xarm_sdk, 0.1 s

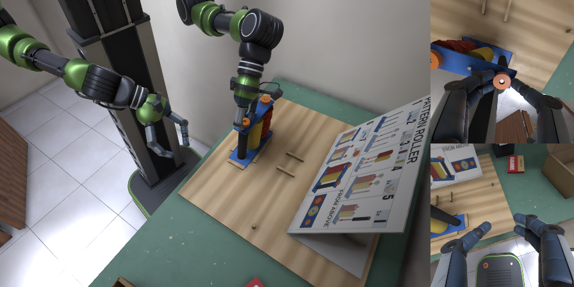R 357 -101 170, 71 0 -70, 0 -100 0, 38, tips 0 -28 146, 12 27 147, -12 27 146. L 426 86 187, -1 1 -100, 40 -92 -1, 26, tips 0 22 144, 12 -21 146, -12 -20 146. Base. Camera 737 -282 687, -48 40 -78, 67 74 -4
right.set_servo_cartesian([356.9, -101.1, 169.9, 179.8, -45.3, 0.1])
right.set_gripper_position(255)
right.move_thumb(0.0, -27.7, 145.7)
right.move_index(11.5, 27.4, 146.6)
right.move_middle(-11.5, 27.0, 146.5)
left.set_servo_cartesian([426.4, 85.9, 187.2, -179.5, 0.4, 23.4])
left.set_gripper_position(176)
left.move_thumb(0.0, 22.4, 143.8)
left.move_index(11.5, -21.2, 146.0)
left.move_middle(-11.5, -20.3, 145.9)
base.move(0.0, 0.0, 0.0)

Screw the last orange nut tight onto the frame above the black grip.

right.set_servo_cartesian([357.0, -101.1, 169.9, 179.8, -45.3, 0.1])
right.set_gripper_position(254)
right.move_thumb(0.0, -27.7, 145.8)
right.move_index(11.5, 27.3, 146.5)
left.set_servo_cartesian([426.3, 86.4, 187.9, -180.0, -0.1, 53.9])
left.set_gripper_position(170)
left.move_thumb(0.0, 21.4, 144.2)
left.move_index(11.5, -21.0, 145.9)
left.move_middle(-11.5, -20.1, 145.8)
base.move(0.0, 0.2, 0.0)
